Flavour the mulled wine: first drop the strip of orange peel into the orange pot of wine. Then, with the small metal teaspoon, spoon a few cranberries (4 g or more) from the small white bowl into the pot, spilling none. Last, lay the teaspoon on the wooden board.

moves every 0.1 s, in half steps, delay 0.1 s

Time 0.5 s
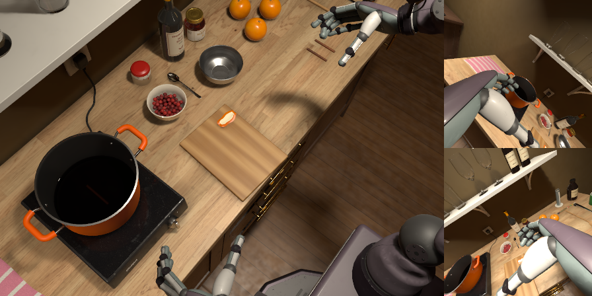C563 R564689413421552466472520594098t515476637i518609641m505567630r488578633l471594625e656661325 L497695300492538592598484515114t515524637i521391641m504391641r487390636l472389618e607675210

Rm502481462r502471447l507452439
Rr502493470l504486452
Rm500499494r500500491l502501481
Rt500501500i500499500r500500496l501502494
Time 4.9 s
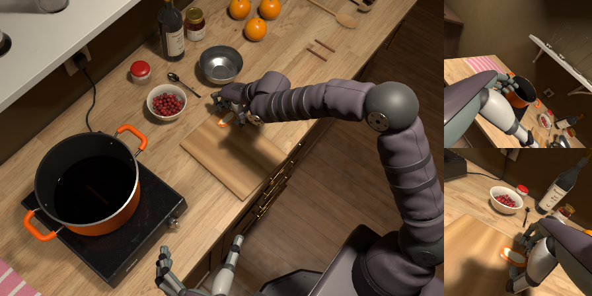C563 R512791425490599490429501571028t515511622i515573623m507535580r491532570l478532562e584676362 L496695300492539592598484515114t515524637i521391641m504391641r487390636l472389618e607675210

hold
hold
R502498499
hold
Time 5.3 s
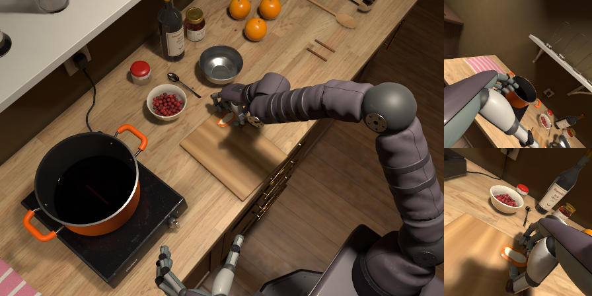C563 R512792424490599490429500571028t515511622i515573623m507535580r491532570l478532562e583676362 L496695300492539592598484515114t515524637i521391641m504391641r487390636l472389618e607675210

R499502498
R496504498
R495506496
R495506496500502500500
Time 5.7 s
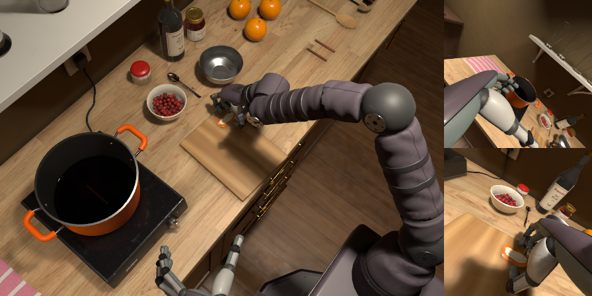C563 R511792424490599490429500571028t515511622i515573623m507535580r491532570l478532562e583676362 L496695300492539592598484515114t515524637i521391641m504391641r487390636l472389618e607675210

R498510497
R501512497
R502512499
R502512499
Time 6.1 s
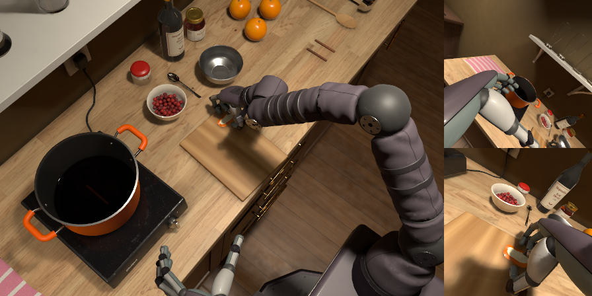C563 R511794424490599490430501571028t515511622i515573623m507535580r491532570l478532562e581677362 L496695300492539592598484515114t515524637i521391641m504391641r487390636l472389618e607675210

R502498499
hold
hold
hold
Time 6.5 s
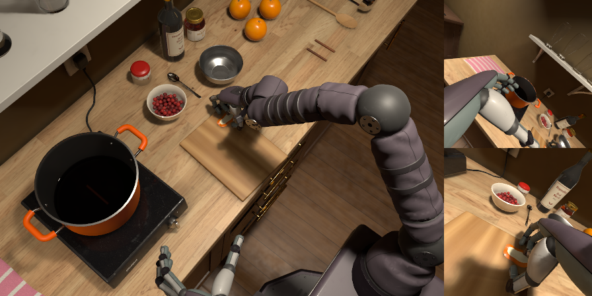C563 R511794424491599490430501571028t515511622i515573623m507535580r491532570l478532562e581677362 L496695300492539592598484515114t515524637i521391641m504391641r487390636l472389618e607675210

hold
hold
Rt500504500i500495500
Rt500505500
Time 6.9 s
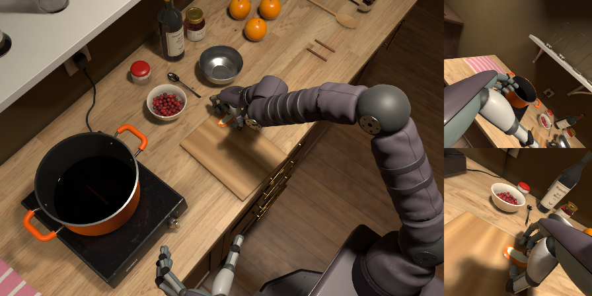C563 R511794424490599490430501571028t515511622i515573623m507535580r491532570l478532562e581677362 L496695300492539592598484515114t515524637i521391641m504391641r487390636l472389618e607675210

Ri500494500
Rt501504500i501495500
Rt501503500i501495500
Ri501495500
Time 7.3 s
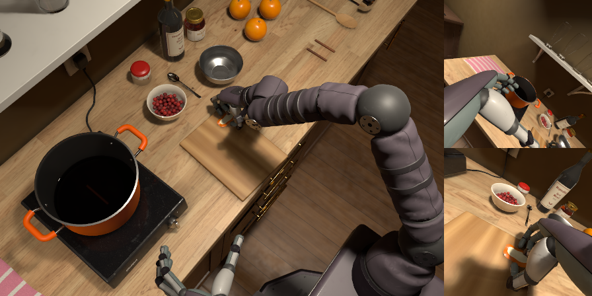C563 R511794424490599490430501571019t515517622i515565623m507535580r491532570l478532562e581677362 L496695300492539592598484515114t515524637i521391641m504391641r487390636l472389618e607675210

Rt500502500i500495500
Rt500502500i500498500
R502500499t499500500i500498499m500500499
R502504499t500501499i501497498m500500496r500500497l500500497
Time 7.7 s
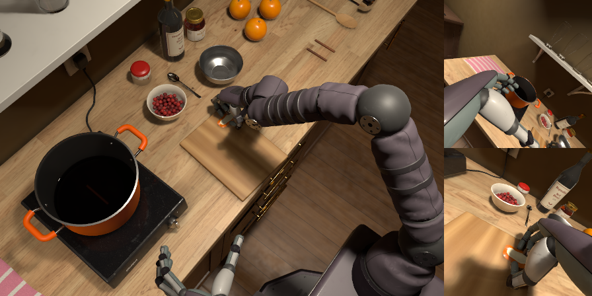C563 R511794424490599490430500571015t515518622i516562623m507535580r491532570l478532562e581677362 L496695300492539592598484515114t515524637i521391641m504391641r487390636l472389618e607675210

R502508499r500500496
R502508499t500504499i500495499m500500496l500500497
Ri500495499m500500496r500501496l500501497
Rt500503500m500500496l500501497
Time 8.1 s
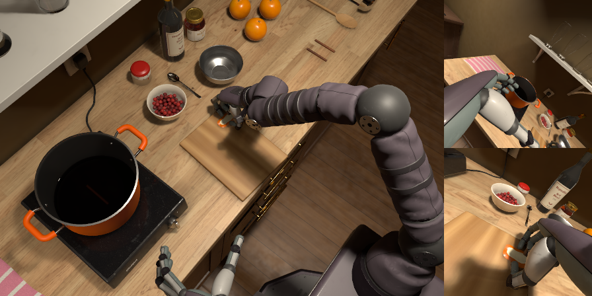C563 R511794424490599490430500571015t516519621i516562623m507535575r491532566l478532559e581677362 L496695300492538592598484515114t515524637i521391641m504391641r487390636l472389618e607675210

Rm500500496r500501497l500501497
Rm500501497r500501497l500501498
hold
Rm500501498r500501498l499501498
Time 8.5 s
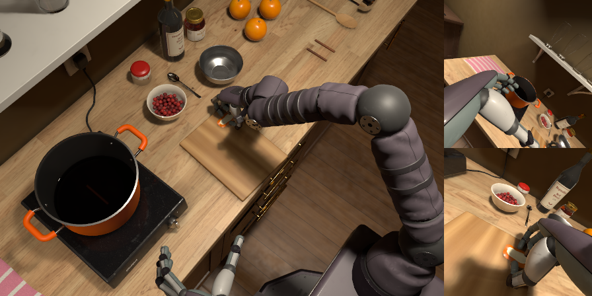C563 R511794424490599490430500571015t516519622i516562623m507536570r491534561l478534555e581677362 L497695300492538592598484515114t515524637i521391641m504391641r487390636l472389618e607675210

hold
hold
R499486494
R493462488
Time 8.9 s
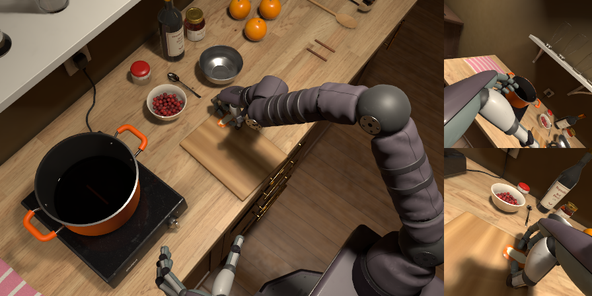C563 R511794424490599490430500571015t516519622i516562623m507536569r491534561l477534554e581677362 L497695300492538592598484515114t515524637i521391641m504391641r487390636l472389618e607675210

R485426479
R477394469
R468378461
R460372454
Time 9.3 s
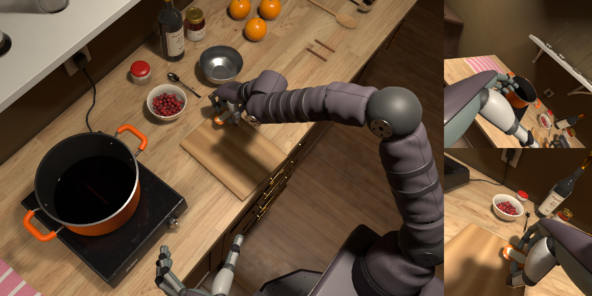C563 R508782421490599490430500571015t516519622i516562623m507536569r491534561l477534554e584673358 L496695301492539592598484515114t515524637i521391641m504391641r487390636l472389618e607675210

R451376447
R444380443503498501500
R439388438503496501500
R431392433504494502500
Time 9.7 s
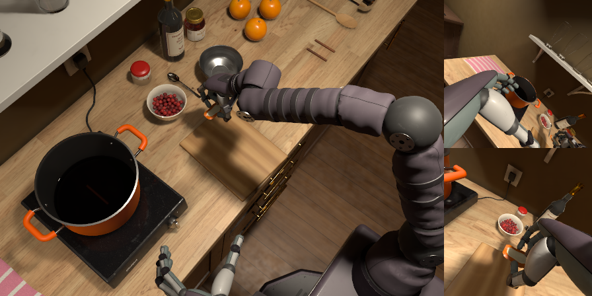C563 R500762412490599491430500571015t516519622i516562623m507536569r491534561l477534554e588667348 L496695300492539592598484515114t515524637i521391641m504391641r487390636l472389618e607675210

R427400429503490505500
R420408426504488507500
R415418422505486509500
R409426419506486510500
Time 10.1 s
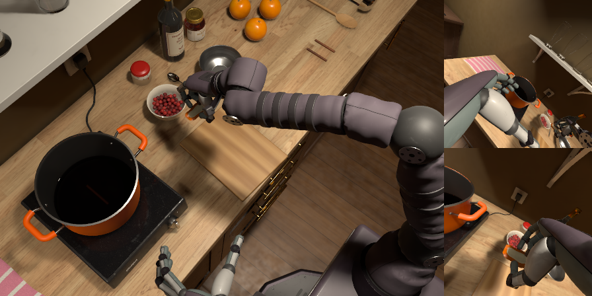C563 R487746401488599492426496567015t516519622i516562623m507536569r491534561l477534554e588664342 L496695300492538592598484515114t515524637i521391641m504391641r487390636l472389618e607675210

R405436416506484510500
R402446416507482512500
R399458413505480513500
R396472412506480515500
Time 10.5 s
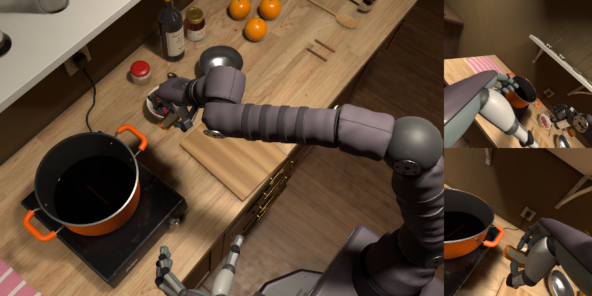C563 R471736388483598494420489560015t516519622i516562623m507536569r491534561l477534554e584664337 L496695300492538592598484515114t515524637i521391641m504391641r487390636l472389618e607675210

R394486413506480515500
R393502414506480515500
R392518417505480516500
R394534421505480516500
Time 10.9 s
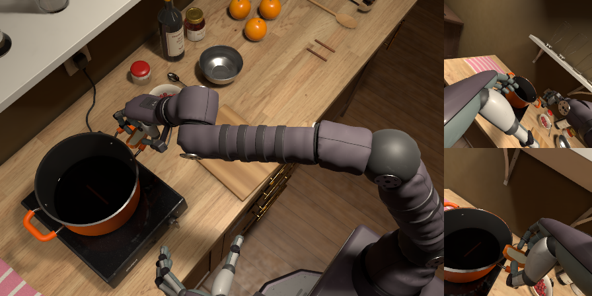C563 R453734373476597495415481550015t516519622i516562623m507536569r491534561l477534554e576668333 L496695300492538592598484515114t515524637i521391641m504391641r487390636l472389618e608675210

R398554427505480516500
R405570432504482514500
R415586445503484512500
R426594453502486511500t498502499
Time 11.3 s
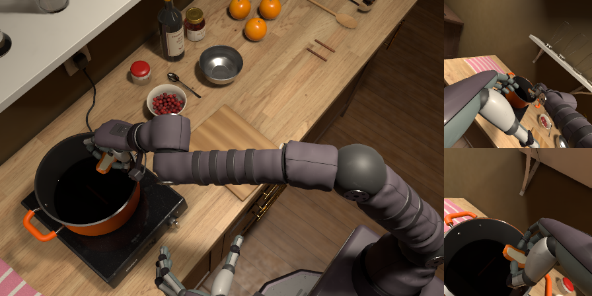C563 R435743361469595495412473539015t516519622i516562623m507536569r491534561l477534554e564676329 L496695300492538592598484515114t515524637i521391641m504391641r487390636l472389618e608675210

R441590467501490509500
R458578476501492509500
R477550488
hold
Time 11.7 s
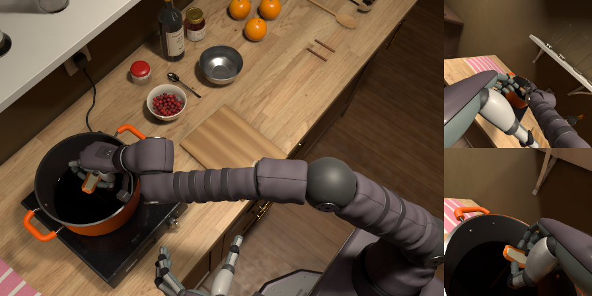C563 R425757355465593493411469534015t515519622i516562623m507536569r491534561l477534554e554686328 L496695300492539592598484515114t515524637i521391641m504391641r487390636l472389618e608675210

hold
hold
hold
hold
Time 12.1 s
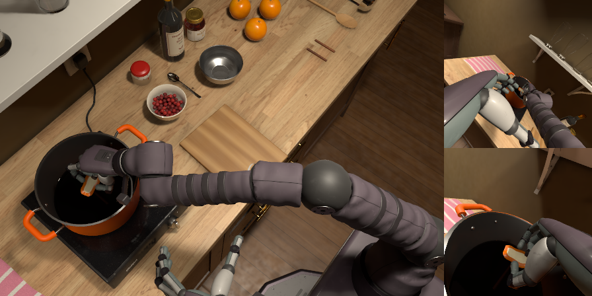C563 R424759355464593493411468533015t515519622i516562623m507536569r491534561l477534554e552688327 L496695300492538592598484515114t515524637i521391641m504391641r487390636l472389618e607675210

hold
hold
hold
Rt500502500i501496500
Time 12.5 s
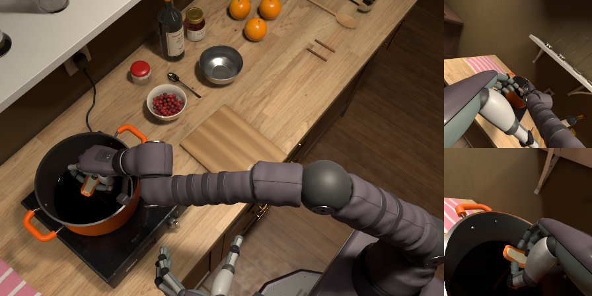C563 R424759355464593493411468533015t515519622i516562623m507536569r491534561l477534554e552688327 L496695300492538592598484515114t515524637i521391641m504391641r487390636l472389618e607675210

Rt502495508i500505506m499497512
R504498500t501484516i502525515m498511545r500499503l500500502
Rt501465515i505541516m498547566r500498506l501499505
Rt502462507i507540510m500572556r500499507l501498507
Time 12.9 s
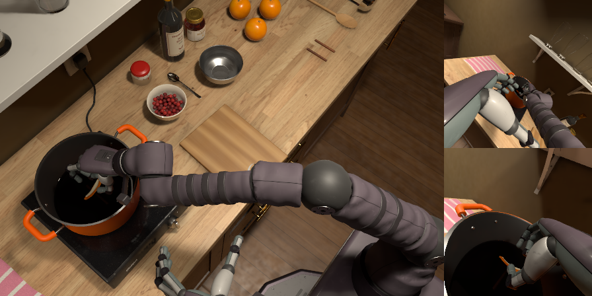C563 R424759355464593493411468533032t516509635i516576635m506536598r491534562l477534555e552688327 L496695300492538592598484515114t515524637i521391641m504391641r487390636l472389618e607675210

Rt500473500i506524502m501554527r500499507l501498507
Ri504510499m502525504
Rt498497499m501513500
hold
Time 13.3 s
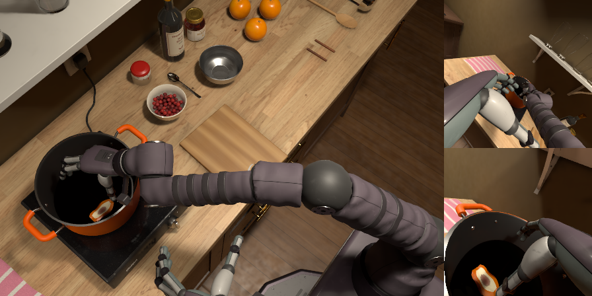C563 R425759355464593493411468533113t516476638i523609641m506600640r491532570l478532563e552688327 L496695300492538592598484515114t515524637i521391641m504391641r487390636l472389618e607675210

hold
hold
hold
hold
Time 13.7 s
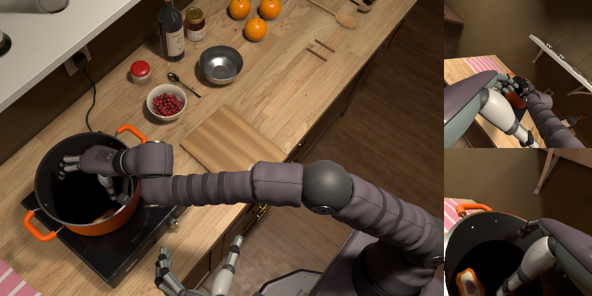C563 R425759355464593493411468533114t515476637i524610640m506609641r491532570l478532563e552688327 L496695300492538592598484515114t515524637i521391641m504391641r487390636l472389618e607675210

hold
hold
hold
hold
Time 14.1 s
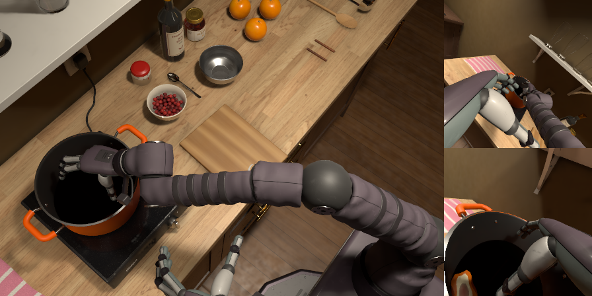C563 R425759355464593493411468533114t515476637i524610640m506609641r491532570l478532563e552688327 L496695300492538592598484515114t515524637i521391641m504391641r487390636l472389618e607675210

hold
hold
hold
hold
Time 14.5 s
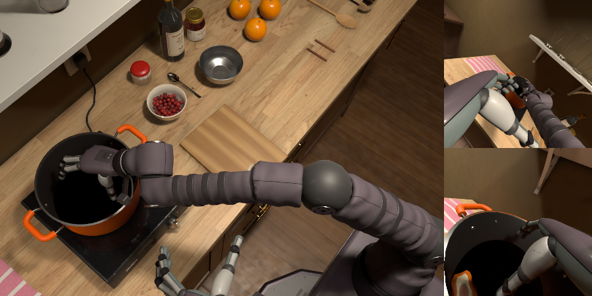C563 R425759355464593493411468533114t515476637i524610640m506609641r491532570l478532563e552688327 L496695300492538592598484515114t515524637i521391641m504391641r487390636l472389618e607675210

hold
hold
hold
hold
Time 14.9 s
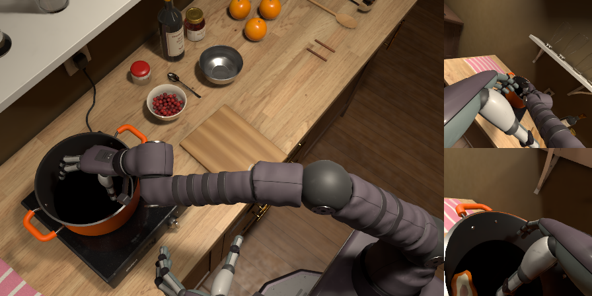C563 R425759355464593493411468533114t515476637i524610640m506609641r491532570l478532563e552688327 L496695300492538592598484515114t515524637i521391641m504391641r487390636l472389618e607675210

hold
hold
hold
hold
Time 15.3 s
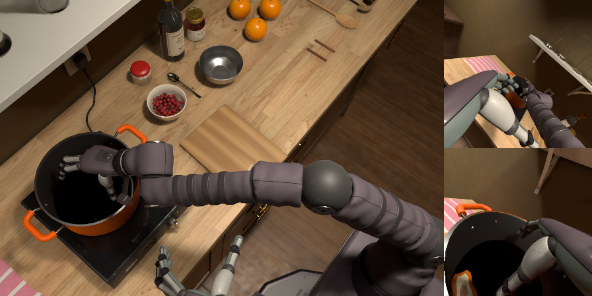C563 R425759355464593493411468533114t515476637i524610640m506609641r491532570l478532563e552688327 L496695300492538592598484515114t515524637i521391641m504391641r487390636l472389618e607675210

R501468509499504498500t500502501i500497501m500498500
R499438519501508497500t500511502i500487500m500488500
R501408534501516497500t500511502
R506398547500522496500t500514502i500489500m500488500
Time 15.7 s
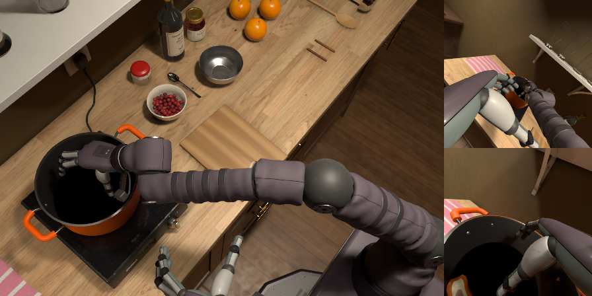C563 R424752358465593494412469537101t515483639i524599641m506600641r491532570l478532563e553687327 L496695300492538592598484515114t515524637i521391641m504391641r487390636l472389618e607675210

R518400563499528494500t500509501i500488500m500488500
R528408576499534494500i500488500m500488500
R540426590498538492500i500488500m500488500
R547440597498540492500t500503498i500488500m500488500
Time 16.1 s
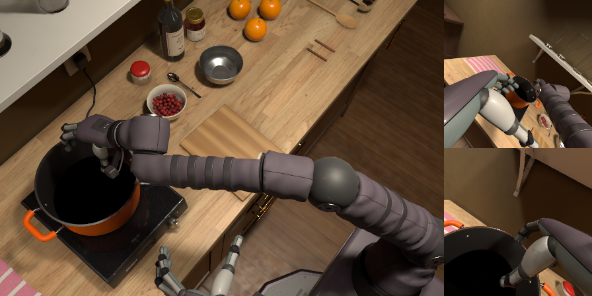C563 R427739368467594499418472550079t515493641i524587641m506587641r491532570l478532563e554685327 L496695300492538592598484515114t515524637i521391641m504391641r487390636l472389618e607675210

R553458603496542493500t500507499i500488500m500488500
R557472606496544493500t500509500i500488500m500488500
R561486606496544493500t500510500i500488500m500488500
R564496606496544493500t500510500i500488500m500488500
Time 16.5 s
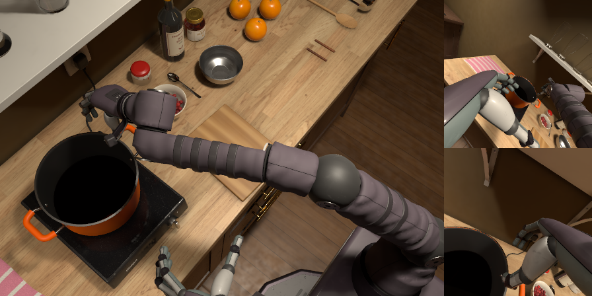C563 R437732387472596504433478571054t515502640i524570641m506571641r491532570l478532563e555685329 L496695300492538592598484515114t515524637i521391641m504391641r487390636l472389618e607675210

R566506605496544493500t500510500i500495500m500494500
R566514605496542493500t500510500i500495500m500495500
R567522604494542494500t500510500
R566526603494542494500t500509500
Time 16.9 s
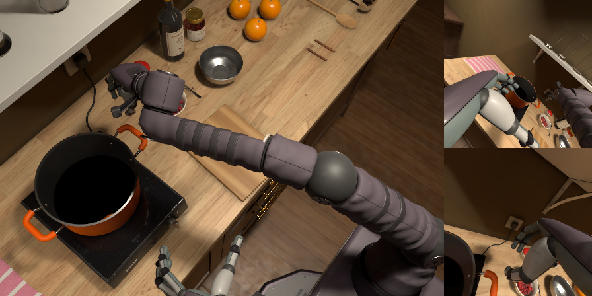C563 R446733403477597507450482584035t516513640i524563641m506563641r491532570l478532563e554686331 L496695300492538592598484515114t515524637i521391641m504391641r487390636l472389618e607675210

R567532600494542494500t500500499m500498499
R566536598494542494500t500503499i499498499m500497499r500500498l500500498
R566544598493542495500t499504500i499500500m500499500r500499500l499500500
R565548596493540495500t500506500i500499500m500499500r500500499l500500499
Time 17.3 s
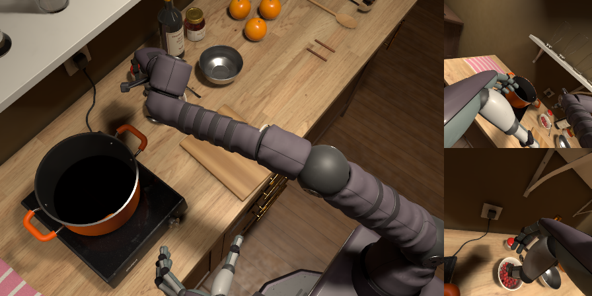C563 R458740422482598508474487596026t515519639i523560640m506560640r491532569l478532562e552691337 L496695300492538592598484515114t515524637i521391641m504391641r487390636l472389618e607675210

R564552595494540497500t500506499i500498499m500499499r500501497l500501497
R564558590494540497500t500501500i500501500m500501500r500500501l500500501
R562564587492542498500
R560570583492542498500
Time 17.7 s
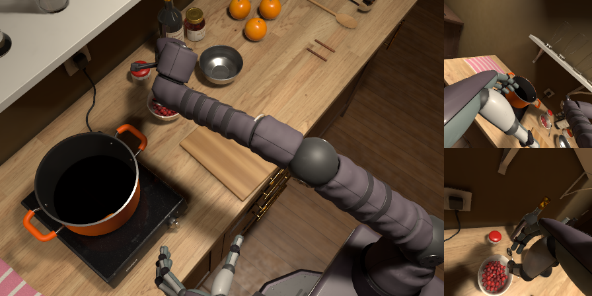C563 R467748435485599508493491599022t515523639i523560640m506560640r491532569l478532561e550697343 L496695300492538592598484515114t515524637i521391641m504391641r487390636l472389618e608675210

R558576580492540498500
R555584575493540500500
R549592564493540500500
R541598555493538500500
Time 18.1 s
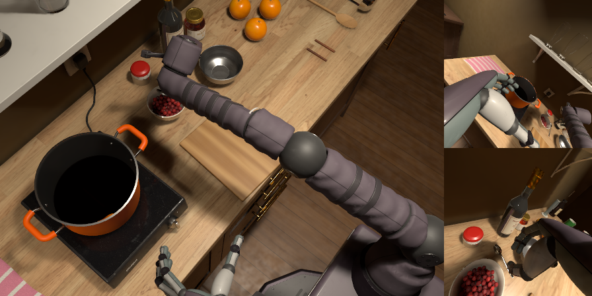C563 R476761448488599506517496599024t515522640i523562640m506561640r491532571l478532563e548708353 L496695300492539592598484515114t515524637i521391641m504391641r487390636l472389618e608675210

R530594536494534501500
R519584521496526500500
R511554507497518502500
hold
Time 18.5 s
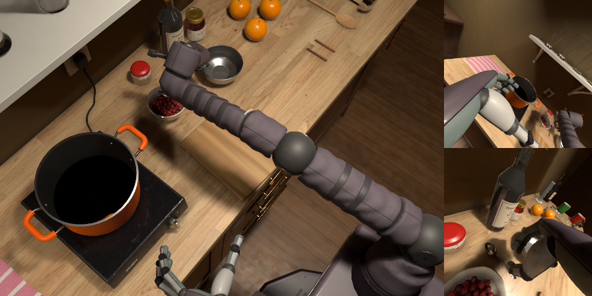C563 R481777455489599505534499594024t515522640i523562640m506561640r491532571l478532563e547722361 L496695300492539592598484515114t515524637i521391641m504391641r487390636l472389618e608675210

hold
R502500499500500500500
R502500499
hold
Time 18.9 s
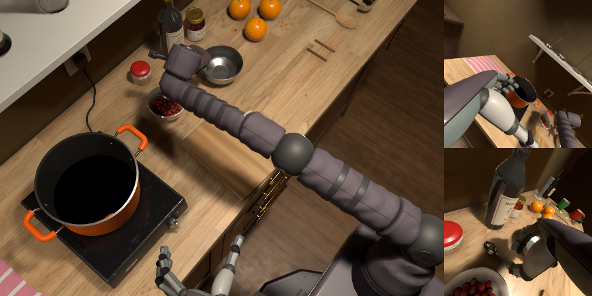C563 R481779455488599504537500593024t515522640i523562640m506561640r491532571l478532563e547726362 L496695300492538592598484515114t515524637i521391641m504391641r487390636l472389618e608675210

R501502495
R505510488
R506516483501500502500
R507518480
